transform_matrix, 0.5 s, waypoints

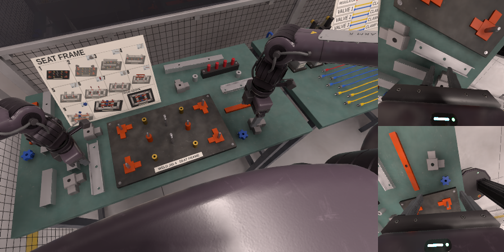R 401 -364 140, 0 0 -100, -98 19 0, 93. L 466 261 65, 0 0 -100, -93 -37 0, 31. Base. Head -20 60. Camera 118 -23 706, 47 -17 -87, -34 -94 0
right matrix: -0.186 -0.983 -0.003 0.401 -0.983 0.186 0.001 -0.364 0.000 0.003 -1.000 0.140; gripper: 0.093
left matrix: 0.371 -0.929 -0.003 0.466 -0.929 -0.371 -0.002 0.261 0.001 0.003 -1.000 0.065; gripper: 0.031
base: 0.000 0.000 0.000
head: -0.348 1.048

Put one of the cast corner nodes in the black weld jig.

right matrix: -0.186 -0.982 0.000 0.400 -0.982 0.186 0.001 -0.425 -0.001 0.000 -1.000 0.067
left matrix: 0.856 -0.517 -0.003 0.447 -0.517 -0.856 -0.003 0.286 -0.002 0.004 -1.000 0.056; gripper: 0.110
